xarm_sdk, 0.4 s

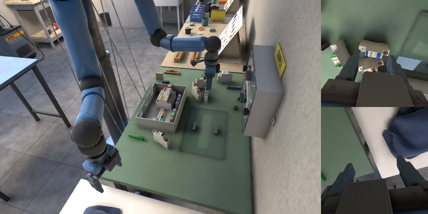R 361 -528 132, 0 0 -100, 0 -100 0, 94. L 516 141 105, -1 0 -100, 25 -97 0, 60. Base. Camera 719 -727 738, -38 64 -67, 89 45 -8
right.set_servo_cartesian([361.3, -528.0, 131.7, -180.0, 0.0, 0.0])
right.set_gripper_position(850)
left.set_servo_cartesian([516.2, 141.4, 105.3, -179.9, 0.3, 14.4])
left.set_gripper_position(546)
base.move(0.0, 0.0, 0.0)

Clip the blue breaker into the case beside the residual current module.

left.set_servo_cartesian([516.0, 141.3, 93.7, -179.9, 0.4, 14.5])
base.move(0.2, -0.2, 0.0)
